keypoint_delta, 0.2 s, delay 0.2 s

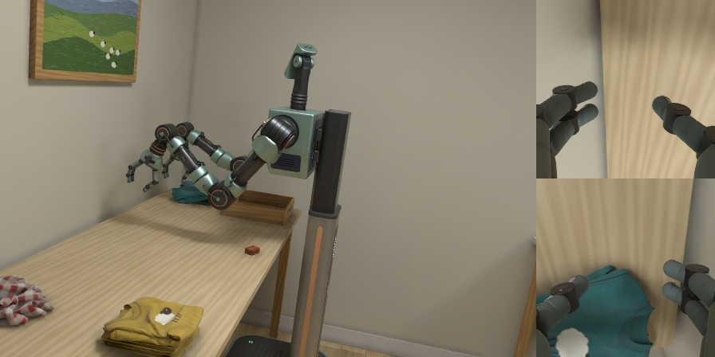R -381 509 2328, -12 99 8, -96 -14 23, 69, tips 0 -43 146, 12 42 146, -12 43 147. L -451 460 1912, -41 91 10, 88 42 -21, 51, tips 0 34 146, 12 -34 147, -12 -34 147. Base. Camera 646, 2 19 98, 99 -12 0

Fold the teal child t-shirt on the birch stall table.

R500500500505500499496499501t500500500i500500500m500500500 L500500500497497500505501498t500501500i500500500m500500500 B528500499
